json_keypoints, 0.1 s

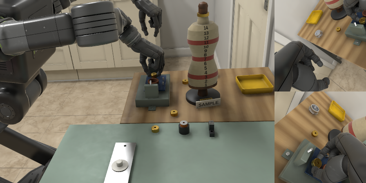R 474 31 60, -1 -1 -100, 100 2 -1, 8, tips 16 31 124, 16 63 125, 7 44 65, -10 41 58, -22 40 53. L 457 241 139, 0 0 -100, -86 51 0, 16, tips 15 -25 124, 15 -68 125, 7 -44 74, -10 -40 66, -22 -39 59. Base. Camera 560 -923 518, -14 87 -48, 99 10 -10
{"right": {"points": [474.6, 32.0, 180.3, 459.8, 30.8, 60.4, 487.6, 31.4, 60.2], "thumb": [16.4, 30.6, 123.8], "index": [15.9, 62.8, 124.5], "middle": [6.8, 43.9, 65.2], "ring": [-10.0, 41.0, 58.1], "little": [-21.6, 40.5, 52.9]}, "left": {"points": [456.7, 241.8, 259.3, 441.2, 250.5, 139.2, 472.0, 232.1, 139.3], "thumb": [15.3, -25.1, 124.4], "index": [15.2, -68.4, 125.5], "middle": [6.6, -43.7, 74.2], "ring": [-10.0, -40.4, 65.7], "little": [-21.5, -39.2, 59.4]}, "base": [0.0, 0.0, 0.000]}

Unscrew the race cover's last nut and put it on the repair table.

{"right": {"points": [474.1, 31.6, 180.0, 465.3, 26.2, 60.0, 482.3, 36.7, 60.0], "thumb": [16.1, 41.5, 120.7], "index": [16.6, 52.5, 121.5], "middle": [6.8, 44.4, 63.6], "ring": [-10.0, 41.9, 56.6], "little": [-21.4, 41.0, 51.8]}, "left": {"points": [456.5, 242.3, 259.1, 441.2, 251.0, 139.0, 471.7, 232.7, 139.1], "thumb": [15.4, -25.3, 124.4], "index": [15.1, -67.9, 125.4], "middle": [6.5, -43.8, 74.4], "ring": [-10.0, -40.4, 65.4], "little": [-21.3, -39.3, 59.5]}, "base": [0.1, 0.1, 0.000]}
